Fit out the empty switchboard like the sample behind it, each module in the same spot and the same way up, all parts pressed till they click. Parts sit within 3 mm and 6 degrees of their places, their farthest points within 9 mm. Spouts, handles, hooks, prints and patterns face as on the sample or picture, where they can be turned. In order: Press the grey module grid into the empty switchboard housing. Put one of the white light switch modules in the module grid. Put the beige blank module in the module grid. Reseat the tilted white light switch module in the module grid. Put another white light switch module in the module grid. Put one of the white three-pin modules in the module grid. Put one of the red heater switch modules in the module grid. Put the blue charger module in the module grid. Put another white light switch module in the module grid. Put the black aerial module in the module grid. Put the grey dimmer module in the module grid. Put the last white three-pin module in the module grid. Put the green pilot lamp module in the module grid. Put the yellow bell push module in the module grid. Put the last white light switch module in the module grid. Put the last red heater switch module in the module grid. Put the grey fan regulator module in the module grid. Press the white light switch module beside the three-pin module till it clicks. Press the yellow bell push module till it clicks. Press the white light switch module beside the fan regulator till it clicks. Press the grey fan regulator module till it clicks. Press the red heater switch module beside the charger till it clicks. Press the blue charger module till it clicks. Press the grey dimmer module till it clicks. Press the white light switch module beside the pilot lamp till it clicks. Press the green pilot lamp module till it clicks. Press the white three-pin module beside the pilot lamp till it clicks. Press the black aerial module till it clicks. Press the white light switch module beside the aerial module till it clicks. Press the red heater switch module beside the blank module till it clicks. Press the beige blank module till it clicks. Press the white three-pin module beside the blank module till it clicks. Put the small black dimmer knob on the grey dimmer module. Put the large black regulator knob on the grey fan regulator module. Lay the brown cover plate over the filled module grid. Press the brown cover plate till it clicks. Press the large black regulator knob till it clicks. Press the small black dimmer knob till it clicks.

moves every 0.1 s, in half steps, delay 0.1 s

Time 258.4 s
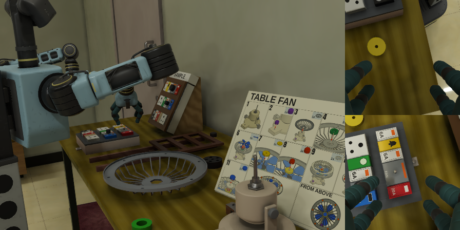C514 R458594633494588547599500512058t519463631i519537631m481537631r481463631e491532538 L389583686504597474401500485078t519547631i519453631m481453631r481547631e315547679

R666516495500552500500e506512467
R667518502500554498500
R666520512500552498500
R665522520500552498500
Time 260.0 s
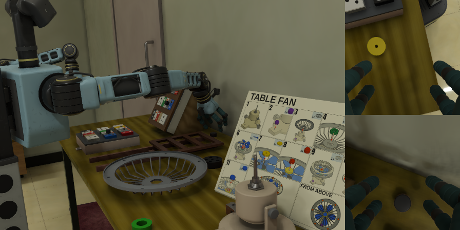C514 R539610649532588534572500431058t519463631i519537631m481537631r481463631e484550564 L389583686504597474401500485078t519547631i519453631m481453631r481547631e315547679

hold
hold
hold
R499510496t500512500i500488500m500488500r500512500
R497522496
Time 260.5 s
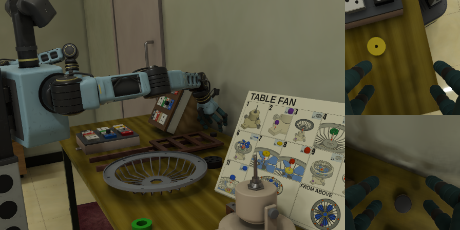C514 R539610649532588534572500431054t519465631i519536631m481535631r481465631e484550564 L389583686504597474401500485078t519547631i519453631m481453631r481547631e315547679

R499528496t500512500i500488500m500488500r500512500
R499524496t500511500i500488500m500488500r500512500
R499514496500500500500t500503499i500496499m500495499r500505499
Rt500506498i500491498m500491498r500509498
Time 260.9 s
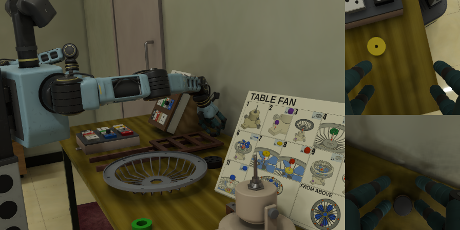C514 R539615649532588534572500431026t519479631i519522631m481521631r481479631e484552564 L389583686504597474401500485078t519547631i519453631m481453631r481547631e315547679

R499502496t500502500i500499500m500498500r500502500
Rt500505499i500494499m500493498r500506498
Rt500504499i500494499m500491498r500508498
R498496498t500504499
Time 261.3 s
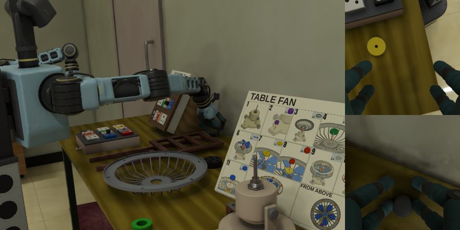C514 R539615649532588534572500431017t519484630i519517630m481520631r481480631e484552564 L389583686504597474401500485078t519547631i519453631m481453631r481547631e315547679

R498476498
R493452495500496500500t500501500
R464432485500482500500e522448454
R425426472500464500500
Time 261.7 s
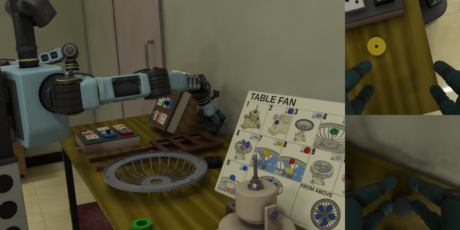C514 R537609649532588535574500433011t519486629i519513629m481519631r481480631e486548561 L389584686504597474401500485078t519547631i519453631m481453631r481547631e315547679

R390434459500448500500
R369444455500438502500
R358454457500432502500
R354460461500428502500e514478425
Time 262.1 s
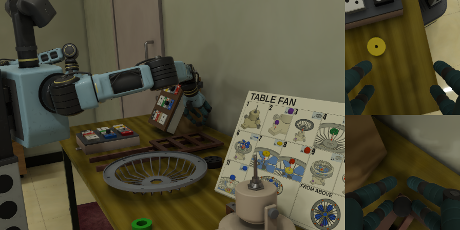C514 R518599643520588543591500459011t519486629i519513629m481519631r481480631e491540544 L389583686504597474401500485078t519547631i519453631m481453631r481547631e315547679

R351466468500426502500e508482442
R348468476500426502500
R347474486498426502500
R347476496498426502500
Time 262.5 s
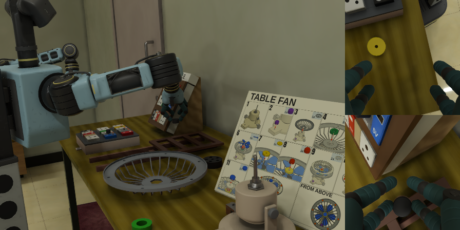C514 R493594639501588547600499499011t519486629i519513629m481519631r481480631e492537536 L389583686504597474401500485078t519547631i519453631m481453631r481547631e315547679

R346480506498426502500
R347484514500426502500
R348488520500426502500e491506555
R352494525500428502500e485506571
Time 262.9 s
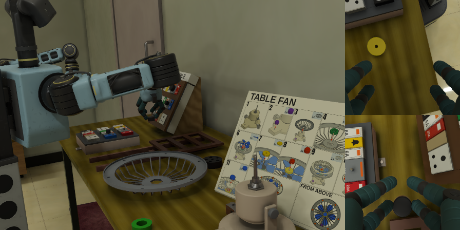C514 R467591641482589543592499540011t519486629i519513629m481519631r481480631e492538542 L389583686504597474401500485078t519547631i519453631m481453631r481547631e315547679

R365502527500434502500e482512572
R384510525500444502500e481518570
R415522519502460502500e482518558
R446530511502474502500
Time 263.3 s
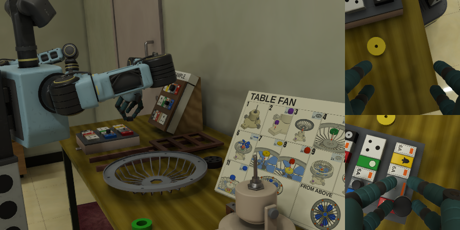C514 R447593645469589534574500568011t519486629i519513629m481519631r481480631e488540553 L389584686504597474401500485078t519547631i519453631m481453631r481547631e315547679

R473524505
hold
hold
R498500498
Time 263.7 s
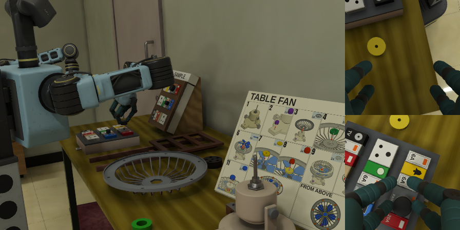C514 R444596646466588533570500572011t519486629i519513629m481519631r481480631e488541556 L389583686504597474401500485078t519547631i519453631m481453631r481547631e315547679

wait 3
R499504496
R499510496498500500500
R499514496
R500516498
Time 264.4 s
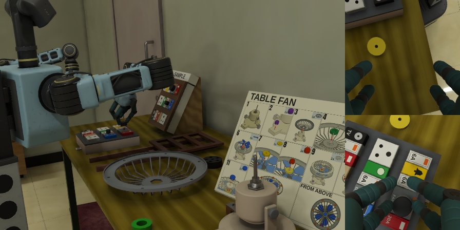C514 R443597646466588532569500572011t519486629i519513629m481519631r481480631e488542556 L389583686504597474401500485078t519547631i519453631m481453631r481547631e315547679

R500516498
R500516498
R501514496
R501512496
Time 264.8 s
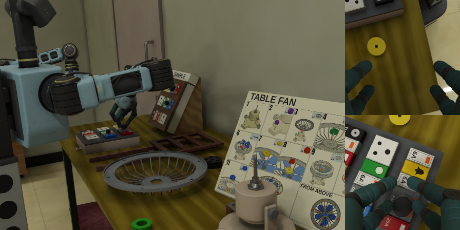C514 R444600646466589532569501572011t519486629i519513629m481519631r481480631e488543556 L389583686504597474401500485078t519547631i519453631m481453631r481547631e315547679

R500508498
R498504498
hold
hold
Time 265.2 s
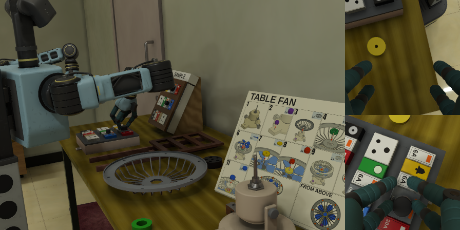C514 R443601646466589532569501572011t519486629i519513629m481519631r481480631e488544556 L389583686504597474401500485078t519547631i519453631m481453631r481547631e315547679

hold
R500498498i500501500m500493498 L511478489t500496500i500504500m500504500r500496500
Rt500493501i500507501m500500499r500501499 L529460480498498500500t500490500i500516500m500516500r500485500
R500496498t500481502i500520502m500513500r500487500 L563452462494496499500t500496500i500503500m500504500r500497500
R501496496t500474501i500527502m500522500r500478500 L594458446490492499500t500487499i500519498m500520498r500481498e567438525
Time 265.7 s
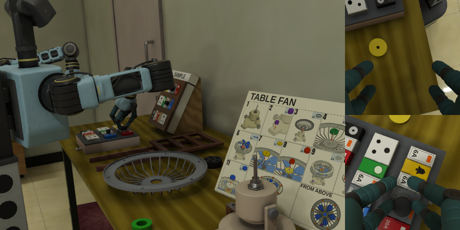C514 R443601646466589532570501572018t519482630i519516630m481521631r481479631e488544556 L392580685504596474401500484065t519541631i519461631m481460631r481540632e319543681

R501494496t500479500i500523501m500521500r500479500 L618474431488490498500t500502500i500495500m500495500r500504500e587436528
R501488496t500488500 L631486424488490496500m500494500e600436523
R501470496r500494500 L636500419486490496500r500510500e609446518
R508452489i500503500 L638508417487488494500e613458513
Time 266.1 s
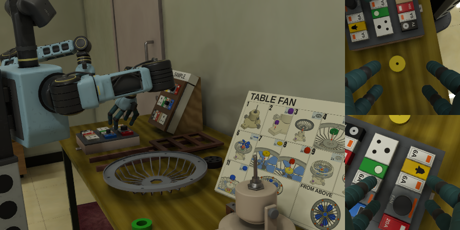C514 R444600646466589532570501572066t519458631i519541631m481541631r481458631e488543556 L411576674506595468402499479065t519541631i519460631m481460631r481540632e335533685

R535452464500506500500 L638516417487488494500e618466505
R567464434500512500500 L638520417487488494500e621476500
R595482409498516500500 L638524417487490494500e624486492
R607494395498518498500 L638528417487490492500e623496486
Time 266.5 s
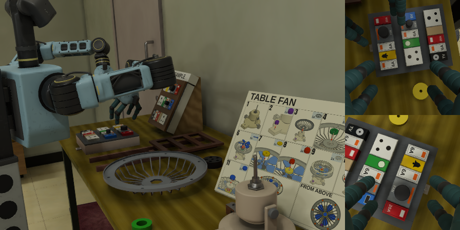C514 R450593640468589533572500569069t519457631i519542631m481543631r481457631e491540545 L434578661509592462404499473069t519542631i519457631m481457631r481543631e355527685

R611504391498520498500 L636534419487488492500e624504478
R611510391498520498500 L633540421487488492500
R611514391496520497500 L633544423487488492500
R611518391496520497500e490518388 L631550424487488492500
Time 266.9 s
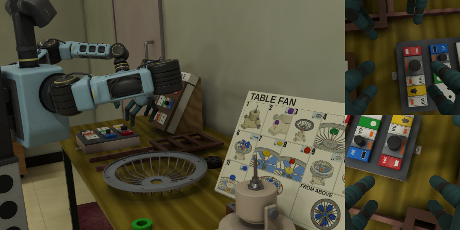C514 R469593622472589537580500560069t519457631i519543631m481543631r481457631e493542524 L457584648514589456405499468069t519542631i519457631m481457631r481543631e376529681

R613520392496520497500e483516397 L629556426489488492500
R611524391496520499500e477514400 L622564429489490492500
R609528393496520499500 L605570437491490493500
R606530399496518497500 L583572448493492493500
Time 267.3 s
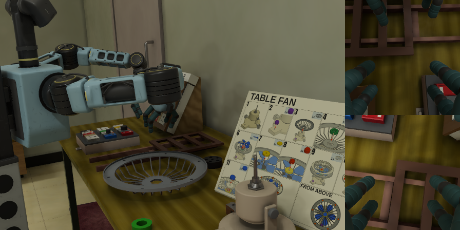C514 R488597605477589538586500551069t519457631i519543631m481543631r481457631e490545506 L478593636518585451407498463069t519542631i519457631m481457631r481543631e395537672

R595532409496516497500 L555568467
R581534422496514497500 L531558482497496496500e532534474
R558536443496512497500 L513538494e516520486
R537534461 L504520499e507510493
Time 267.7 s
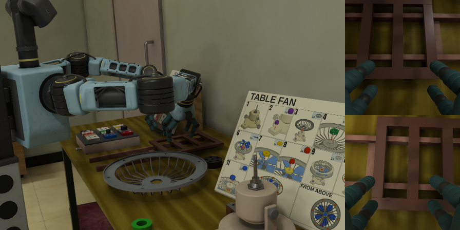C514 R504602590481590539590500543069t519457631i519543631m481543631r481457631e486548497 L488604630521583449408499460069t519542631i519457631m481457631r481543631e401544667

R519524480 Le504506497
R507512491
hold
hold
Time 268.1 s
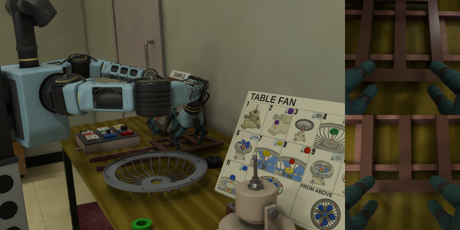C514 R508606587483591539591500541069t519457631i519543631m481543631r481457631e485548496 L489605630522583449408499460069t519542631i519457631m481457631r481543631e401544667

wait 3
R496498501 L496498501
R494498503 L494498503
hold
hold
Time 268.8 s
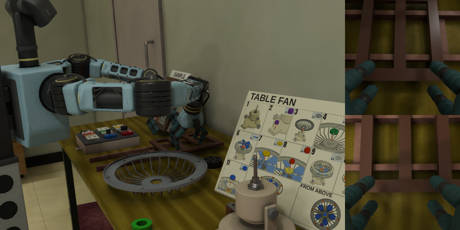C514 R507606587483591539591500540069t519457631i519543631m481543631r481457631e486548496 L488605630522583449408500460069t519542631i519457631m481457631r481543631e401544667

hold
hold
R498512500 L498514502
R498524500 L496526501
R498532500 L496534499
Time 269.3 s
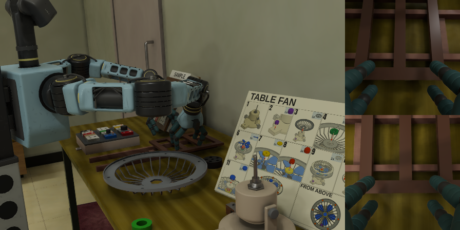C514 R507608587483591539591500541069t519457631i519543631m481543631r481457631e486549496 L488607631522583449408500460069t519542631i519457631m481457631r481543631e401545667

R496530501 L496530497
R495518505 L499520494
R493508509 L501508490
R492500513 L502502488
